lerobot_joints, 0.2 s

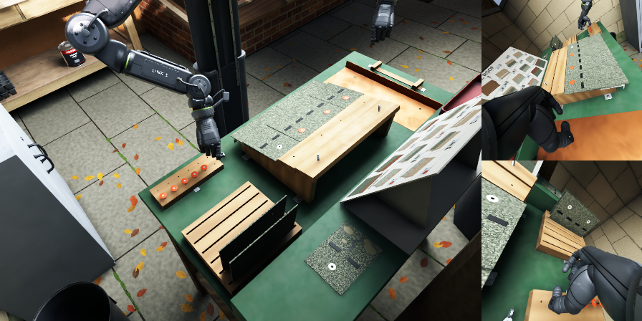R joints -10 68 -45 118 -7 -59 101, 326 -344 909, 1 0 -100, 89 -45 1, 16, tips 14 20 91, 14 59 91, 5 37 63, -8 34 56, -18 33 50. L joints 38 82 -71 112 99 -32 -46, 388 302 1020, 0 0 -100, -51 86 0, 7, tips 15 -25 91, 15 -54 92, 5 -37 62, -8 -33 55, -18 -32 50. Torso joints 927. Base. Camera 899 -661 1625, -53 37 -76, 64 76 -8
{"right_j1.pos": -10.3, "right_j2.pos": 68.3, "right_j3.pos": -45.0, "right_j4.pos": 118.4, "right_j5.pos": -7.1, "right_j6.pos": -58.9, "right_j7.pos": 101.2, "right_grip.pos": 19, "right_thumb_x.pos": 13.8, "right_thumb_y.pos": 19.7, "right_thumb_z.pos": 90.7, "right_index_x.pos": 14.2, "right_index_y.pos": 59.3, "right_index_z.pos": 91.2, "right_middle_x.pos": 5.2, "right_middle_y.pos": 36.6, "right_middle_z.pos": 62.7, "right_ring_x.pos": -8.3, "right_ring_y.pos": 33.7, "right_ring_z.pos": 55.9, "right_little_x.pos": -18.1, "right_little_y.pos": 32.7, "right_little_z.pos": 49.6, "left_j1.pos": 37.9, "left_j2.pos": 82.1, "left_j3.pos": -70.5, "left_j4.pos": 112.2, "left_j5.pos": 99.4, "left_j6.pos": -32.4, "left_j7.pos": -46.3, "left_grip.pos": 9, "left_thumb_x.pos": 15.1, "left_thumb_y.pos": -25.5, "left_thumb_z.pos": 90.9, "left_index_x.pos": 14.7, "left_index_y.pos": -53.9, "left_index_z.pos": 92.2, "left_middle_x.pos": 5.1, "left_middle_y.pos": -36.7, "left_middle_z.pos": 61.9, "left_ring_x.pos": -8.3, "left_ring_y.pos": -33.4, "left_ring_z.pos": 55.1, "left_little_x.pos": -17.5, "left_little_y.pos": -32.5, "left_little_z.pos": 49.9, "t1.pos": 926.5, "forward.pos": 0.0, "left.pos": 0.0, "turn_left.pos": 0.0}

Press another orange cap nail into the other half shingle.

{"right_j1.pos": -14.1, "right_j2.pos": 70.2, "right_j3.pos": -44.2, "right_j4.pos": 112.7, "right_j5.pos": -9.1, "right_j6.pos": -52.8, "right_j7.pos": 107.2, "right_grip.pos": 19, "right_thumb_x.pos": 13.9, "right_thumb_y.pos": 19.6, "right_thumb_z.pos": 90.7, "right_index_x.pos": 14.1, "right_index_y.pos": 58.8, "right_index_z.pos": 91.8, "right_middle_x.pos": 4.9, "right_middle_y.pos": 36.8, "right_middle_z.pos": 62.5, "right_ring_x.pos": -8.2, "right_ring_y.pos": 33.6, "right_ring_z.pos": 55.6, "right_little_x.pos": -17.9, "right_little_y.pos": 32.7, "right_little_z.pos": 49.5, "left_j1.pos": 37.9, "left_j2.pos": 82.1, "left_j3.pos": -70.5, "left_j4.pos": 112.2, "left_j5.pos": 99.3, "left_j6.pos": -32.4, "left_j7.pos": -46.2, "left_grip.pos": 9, "left_thumb_x.pos": 15.1, "left_thumb_y.pos": -24.8, "left_thumb_z.pos": 90.9, "left_index_x.pos": 14.7, "left_index_y.pos": -53.8, "left_index_z.pos": 92.1, "left_middle_x.pos": 5.1, "left_middle_y.pos": -36.3, "left_middle_z.pos": 61.6, "left_ring_x.pos": -8.3, "left_ring_y.pos": -33.5, "left_ring_z.pos": 55.1, "left_little_x.pos": -17.3, "left_little_y.pos": -32.4, "left_little_z.pos": 49.8, "t1.pos": 926.5, "forward.pos": -0.1, "left.pos": -0.1, "turn_left.pos": 0.0}
